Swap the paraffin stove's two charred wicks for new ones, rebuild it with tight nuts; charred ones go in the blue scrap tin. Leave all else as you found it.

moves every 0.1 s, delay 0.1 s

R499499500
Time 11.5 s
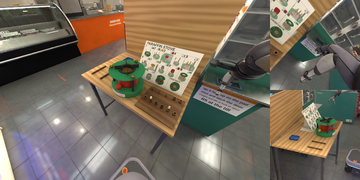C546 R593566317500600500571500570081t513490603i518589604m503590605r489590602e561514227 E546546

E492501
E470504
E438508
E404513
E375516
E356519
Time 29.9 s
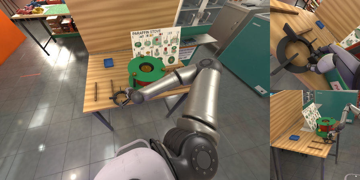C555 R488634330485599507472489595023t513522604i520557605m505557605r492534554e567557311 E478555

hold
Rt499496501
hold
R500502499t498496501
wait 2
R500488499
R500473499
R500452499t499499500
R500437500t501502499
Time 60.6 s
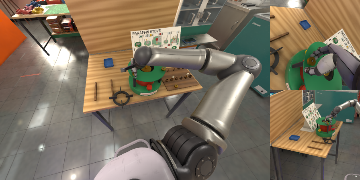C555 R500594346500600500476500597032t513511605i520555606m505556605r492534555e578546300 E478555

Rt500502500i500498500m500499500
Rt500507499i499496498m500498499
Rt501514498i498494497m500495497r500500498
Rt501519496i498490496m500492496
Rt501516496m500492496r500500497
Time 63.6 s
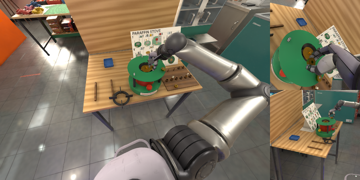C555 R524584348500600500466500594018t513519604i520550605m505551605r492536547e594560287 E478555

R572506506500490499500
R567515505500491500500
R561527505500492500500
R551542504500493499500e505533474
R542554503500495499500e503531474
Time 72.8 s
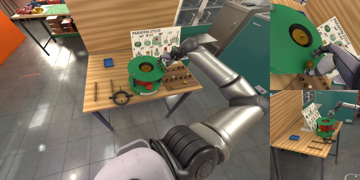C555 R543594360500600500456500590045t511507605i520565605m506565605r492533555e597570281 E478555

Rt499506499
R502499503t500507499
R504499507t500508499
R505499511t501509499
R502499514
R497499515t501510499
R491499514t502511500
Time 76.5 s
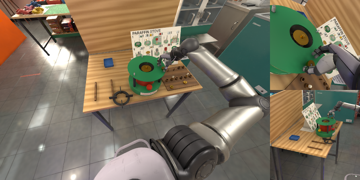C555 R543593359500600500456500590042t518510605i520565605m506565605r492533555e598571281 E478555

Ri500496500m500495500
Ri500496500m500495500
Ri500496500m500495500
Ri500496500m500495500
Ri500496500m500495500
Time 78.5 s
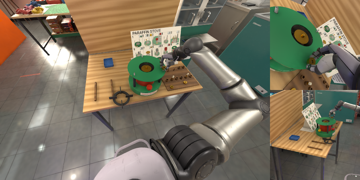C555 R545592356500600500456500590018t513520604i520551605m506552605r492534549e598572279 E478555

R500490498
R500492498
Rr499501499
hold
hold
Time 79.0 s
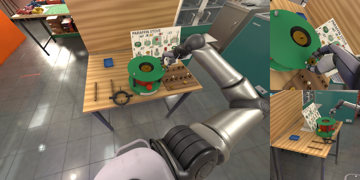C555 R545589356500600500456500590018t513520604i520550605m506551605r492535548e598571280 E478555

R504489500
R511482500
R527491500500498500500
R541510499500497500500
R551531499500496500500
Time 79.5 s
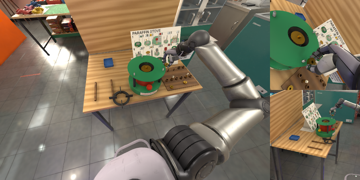C555 R548585356500600500456500590018t513520604i520550605m506551605r491536547e598571280 E478555

R554543499500496500500i499492498
R553549499500496500500
R551552499500496499500
R551553500500496499500
R550553500500497499500
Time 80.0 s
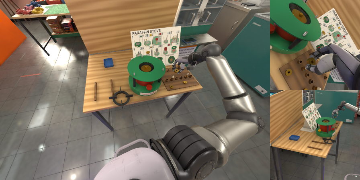C555 R566598356499600500451499587018t513520604i520550606m506551605r491536547e600584271 E478555

R547555500500497499500
R540556499
R528555499500498499500e497515492
R515551499
R506540499
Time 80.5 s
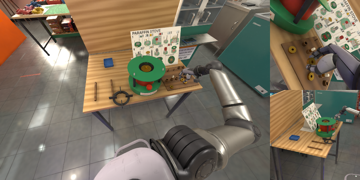C555 R586622356500600500447500585018t513520604i520550606m506551605r491536547e600591265 E478555

R501529499t500514497i499494498m499492497
R500517499t500505499i500498499m500497499
R499509500t500499500i500501500m500501500
Rt500498500i500502500m500502500
Rt500497500i500503500m500503500
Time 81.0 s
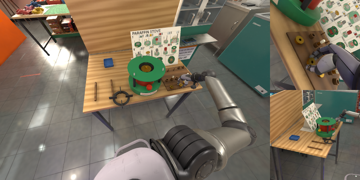C555 R588634356500600500447500585021t513518604i521551606m506552606r491536547e599594264 E478555

Rt500496500i500504500m500504500
Rt500493500i499512500m500511500r500499504
Rt500497500
Rt500501500r501499505
R499496499m499502500r501499505
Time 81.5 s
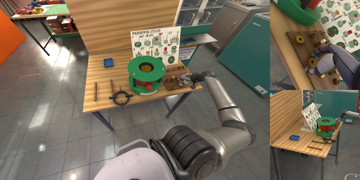C555 R588635356500600500447500585035t513512605i520560606m506560606r491535549e599594264 E478555

R499484499
R499471499
R499465500r500500501
R499467500
R499478500
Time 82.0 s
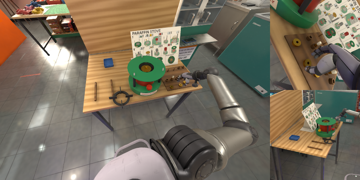C555 R588630356500600500447500585037t513515605i520564606m505564606r492534555e600592264 E478555

hold
hold
hold
R499498500
hold
hold
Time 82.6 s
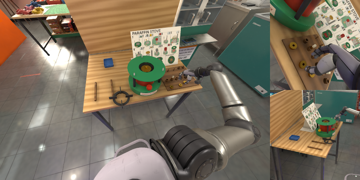C555 R588623356500600500447500585037t513515605i520564606m505564606r492534555e600591265 E478555

Rt499498501i500503501m500501500r500500501
Rt499490501i500512501m500508500r499499512
Rt500481500i498518500m499517501r499506532
Rt500479498i498518498m498521500r498537544
Rt500484498i498513498m498517499r499552534
Rt500492498i499507498r499544514
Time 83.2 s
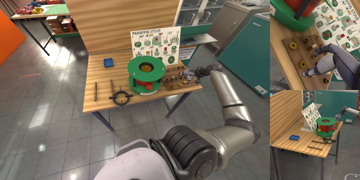C555 R588623356500600500447500585071t513497605i518582606m504580607r491541589e600591265 E478555

Rm500504499r499524500
Rr500511498
hold
Rr500503499
hold
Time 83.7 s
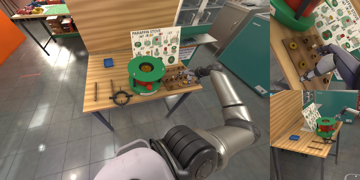C555 R588623356500600500447500585081t512489603i517589604m503590605r490590602e600591265 E478555

R496490500500501500500e499502502
R492477500t500506501i500496501m500497500r500497500
R480464502500504500500t500510501i500491501m500489500r500489500
R466456503500507500500t500509501m500488500r500488500
R455453504500510500500t500507500i500494500m500495500r500495500
R449452504500511500500t500503500r500496500
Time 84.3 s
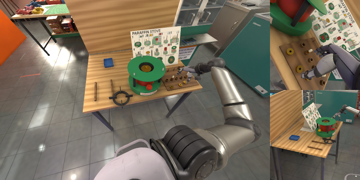C555 R585616357500600500449500586073t513497604i517582605m503583605r490583602e600589267 E478555

R447451504500512500500t500507501i500496501m500498500
R446452505500512501500t500502500i500497500m500498500r500499500
R444455505500513501500t500505500i500497500m500499500r500499500
R441459505500513501500t500511500i500494500m500498500
R437467506500514500500t500498500i500501500
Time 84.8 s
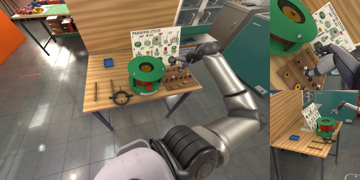C555 R565597359500600500463500593060t513504605i517576605m503578605r490577602e600579274 E478555

R434475506500514500500
R431486506500515500500
R430496506501515501500
R432503506501515501500
R436505505501514501500
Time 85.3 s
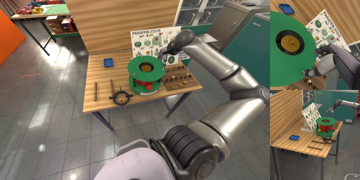C555 R538586362500600500483500599060t513503605i517576605m503576605r490577602e594561287 E478555

R447505504500512500500
R460504503500509500500
R475502502
hold
R495500500501501501500
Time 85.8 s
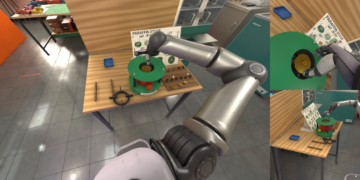C555 R519588363500600500498500600061t513503605i517576605m503576605r490577602e582548297 E478555

hold
R499499499
R499499499500500500500
R499500499
R500509499
R500521498
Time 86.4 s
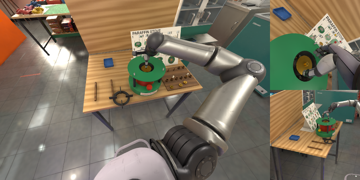C555 R517588364500600500499500600061t513503605i517576605m503576605r490577602e581548298 E478555

R500528498499500499500
R499527498t500497500i500503500m500503500r500503500
R499520498500497500500t500495500i500504500m500504500r500504500
R499513497500494500500
R500508496500491500500m500502500
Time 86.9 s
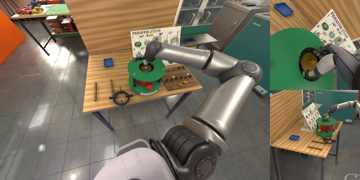C555 R517597363500600500499500600065t512501605i517579605m503579605r490579602e581550298 E478555

R500505496500490500500
R500505497500489500500t500497499
R500506498500489500500
R500505498500488500500t499494499
R500505498499489500500t499492499i500502500m501503500r500502500
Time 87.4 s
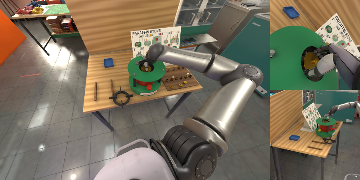C555 R518599363500600501486499599065t513502605i517580605m503579605r490580602e584552297 E478555

R500503497499491500500t499482497i500509499m501513500r500508500
R500502496t499480495m501515499
R500501496t499479493m501516498
R500500497t498477491m501515497r500507499
Rt499475490m501515497r500507499
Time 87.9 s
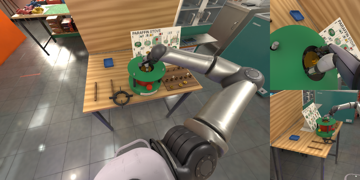C555 R518600362500600501476499597072t514501606i517589604m503583607r489586603e585554295 E478555

Rt498472489m502516496r500507499
Rt497470488m502516495r500507498
Rt498467487m502517495
Rt497466485m501518494r500507497
Rt500465484m501519494r500508497
Rt499463482m501520493r500509497
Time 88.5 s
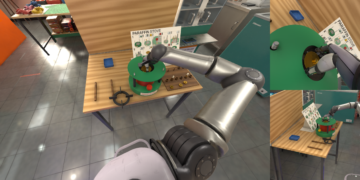C555 R518600362500600501477499597073t513501606i517589604m504585607r490587603e586554295 E478555

Rt500462481m501521493r499510496
Rt499461479m501521492
Rm500522492r499510496
R499497498t500461479m500523491
R499495498t501462480m500524491r499511496
R499492498m500525491r499512495
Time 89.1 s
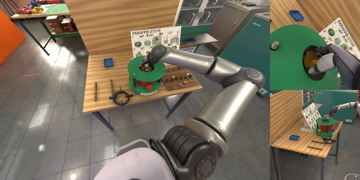C555 R518600362500600501477499597074t512500606i517589604m504584606r490587603e586554295 E478555

R499490498t501463481m500526490
R499489498t502463481m500527489r499513495
R499488498m500528489r499514495
Rt503463482m500529489
R500492498m499529488r498514494
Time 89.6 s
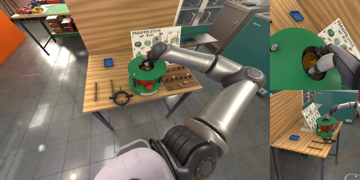C555 R518598362500600500476500597074t512500606i517589604m504585606r490587603e585553295 E478555

Rt504463482m498529488r498515494
Rt504463482
Ri501502499r498515494
Rt504464482m498526489r498515493
R499498499t505464482
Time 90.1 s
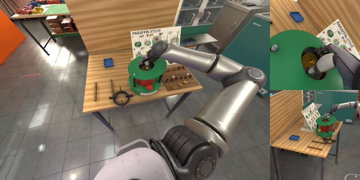C555 R518596362500600500476500597076t512500606i518588605m504589605r490588603e585553295 E478555

R499501499i500502499m497526489r498516493
R499504499t505464483
R500507499t506464483r497517493
R500509499
Rt507463483m496526490r497517493
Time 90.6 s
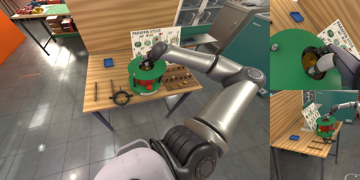C555 R518597362500600501475499597073t512502606i518586605m504590605r490589602e585553295 E478555

R499506499
Rm497524490
Rt507460482
Rm497523491r498516492
Rt508460482
Rt505472491i500499500m498513496r499509496
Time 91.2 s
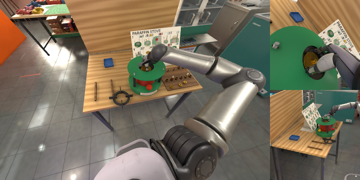C555 R518599362499600503475497597072t513504607i518586605m503591605r489590602e586554295 E478555

R499501500t501489497i500497500m499492500r500493500
R499500501t500493498i500498500m500488501r500489500
R499497501t500496498m500494500r500495500
R499494500i500500498m500495500r500494500
R499492501t500499499i500497498m500495500r500496500
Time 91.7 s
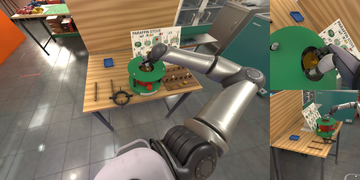C555 R518599362500600501475499597067t513501605i517580607m503582605r489582602e586554295 E478555

R499490501t500500499i500504499r500496500
R499492500t500505500i500501500
R499493500t501529497i500486500m500491499
Rt504548487i499470498m500485498
Rt500493500i500500499m500502500
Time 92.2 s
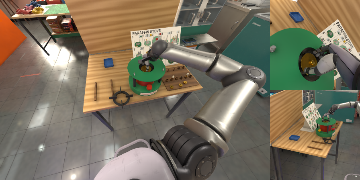C555 R518596363500600500475500597041t513518604i517571606m503572605r489577602e585552296 E478555

Rt499475502
hold
Rm500503500
Rr500499500
R499499499500504500500
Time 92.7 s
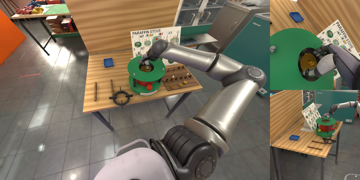C555 R518596363500600500475500597059t513504605i517576606m503576605r489577602e585552296 E478555

R499499499500508500500
R499499499500514500500
R499498499500517500500
R499498500500516500500
R499498500500513499500
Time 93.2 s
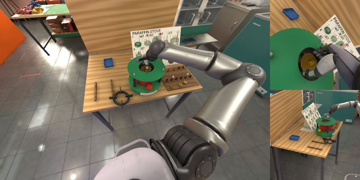C555 R518596363500600500489500599061t513503604i517576605m503576605r489577602e583551296 E478555

R499499500500509499500
R499499499
hold
hold
hold
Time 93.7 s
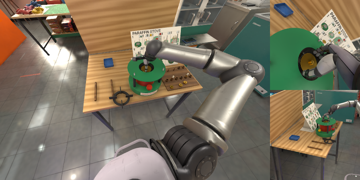C555 R518595363500600500499500600061t513503604i517576605m503576605r489577602e581549298 E478555

R499505501
R498509502501499501500t500496500i500505500m500504500r500504500
R498511501501496501500
R499509499501493500500
R499507497500491500500
R500506497500490500500t500499500r500501500
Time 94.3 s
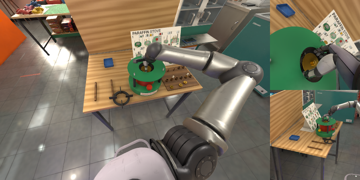C555 R517598363500600501495499600068t513499605i517581606m503580605r489580602e582550298 E478555

R500507498500489500500
R500508498499488500500t499496500
R500506499499488500500t499495499m501502500
R500505498499489500500t499491499i500504500m501507500r500504500
R500502498t499484496i500509499m501514500r500510500
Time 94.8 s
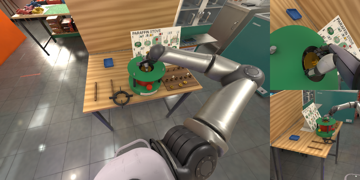C555 R517600363499600501482499598065t513501605i517581606m503579605r489581602e584552296 E478555

R501502497t499482495m501516499r500511500
R500501498t499480494m501516498r501511499
R500500498t499477492m501516497r501510497
R500500498500498500500t498475491m501517496r501510497
Rt498473489m501517495r501510496
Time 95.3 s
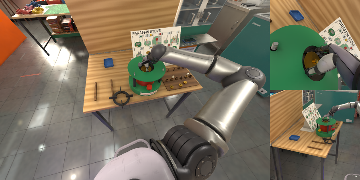C555 R518600362500600501477499597072t514502606i517589604m504584607r489587604e585553296 E478555

Rt499470488m500517494r501510496
Rt497469487m500518494r501510496
Rt497468485m500519493r501511495
Rt500466484m500520493r501512495
Rt499466483m500520492
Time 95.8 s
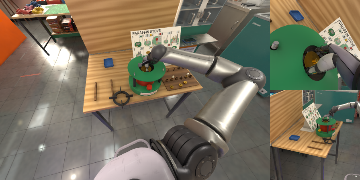C555 R518600362499600501477499597075t514499606i517589604m504585607r490587603e586553295 E478555

Rt499465482m500521492r500513495
Rt499464481m499522492
Rt499463480m499524492r500514494
Rt500463481m499524491
R499499498m499525491r500515494
Rm499526490r500516493
Rt501463482m499527490
Rt501463482r500516493
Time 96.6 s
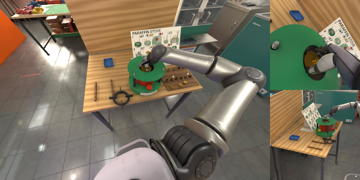C555 R518600362499600501477499597075t512500606i517589604m504585606r490588603e586553295 E478555

Rt502463482m499527489
Rm498527488r500516493
Rt503462482m498528488
Rt503463483r500516493
Rt504464483m498528488
R498497499m498529487
R498495499t504464484r500516492e501503500
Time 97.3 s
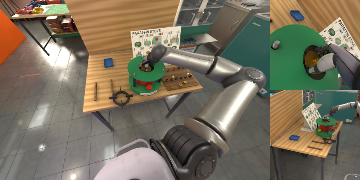C555 R518600362500600500476499597074t512502606i517589604m504587606r489590603e586553295 E478555

R498492499m498529487
R499491499t505463484
R499489499m498530486
R499490500t505462483r500515493
R499491500t506461483
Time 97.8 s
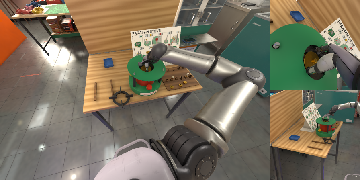C555 R518598362499600500476500597072t513505607i517589604m503588606r490591602e586554295 E478555

hold
hold
Rr499514494
Rt507463483m498529486
hold
Rt507462483m498530486
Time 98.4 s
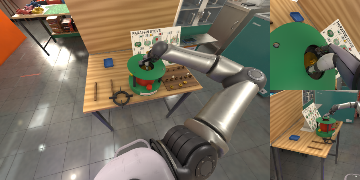C555 R518597362499600500476500597073t513503607i517589604m503589606r490591602e586553295 E478555

Rr498513494
Rt508463484
R498497500
R498496500
R498495500
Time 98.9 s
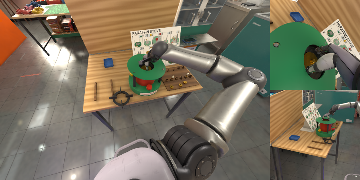C555 R518597362499600500475500597072t514505607i517589604m503589606r490591602e586553295 E478555

R498494499m499529486
R498493498r498512495
R499492498
R500491499t508460483r497512495
R500490499r497511495
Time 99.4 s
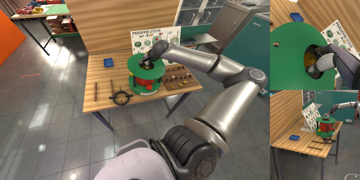C555 R518595361499600500475500597072t514505607i517589604m503589606r490591602e586553295 E478555

R499489500
R498487499
R498485499m498528486r496511495
R498484499
R499485499r496510495
